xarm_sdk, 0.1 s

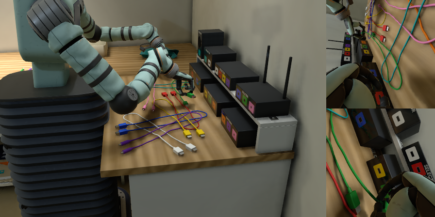R 496 -28 50, 17 -25 -95, 95 28 10, 0, tips 14 31 90, 17 44 92, 5 37 53. L 486 330 72, 52 8 -85, -17 99 -1, 7, tips 14 -25 90, 15 -54 91, 5 -36 63. Base. Camera 233 -1137 531, 13 90 -43, 99 -15 -2
right.set_servo_cartesian([495.6, -27.8, 50.0, 174.1, 17.0, 104.7])
right.set_gripper_position(0)
right.move_thumb(14.1, 31.0, 90.1)
right.move_index(17.1, 43.9, 91.7)
right.move_middle(5.2, 37.4, 52.6)
left.set_servo_cartesian([486.1, 330.3, 72.3, -179.7, 31.9, -170.2])
left.set_gripper_position(77)
left.move_thumb(14.4, -25.3, 90.3)
left.move_index(15.0, -54.0, 91.4)
left.move_middle(4.8, -36.3, 62.7)
base.move(0.0, 0.0, 0.0)

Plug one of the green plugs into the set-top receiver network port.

right.set_servo_cartesian([485.7, -48.7, 49.5, 175.2, 16.5, 121.0])
right.move_thumb(16.1, 42.5, 83.6)
right.move_index(18.2, 32.8, 84.1)
right.move_middle(5.2, 37.5, 52.5)
left.set_servo_cartesian([486.6, 329.8, 71.9, -179.7, 31.9, -170.2])
left.set_gripper_position(79)
left.move_thumb(14.5, -25.3, 90.3)
left.move_index(14.9, -54.2, 91.5)
left.move_middle(4.8, -36.4, 62.8)
base.move(-0.1, 0.0, 0.0)
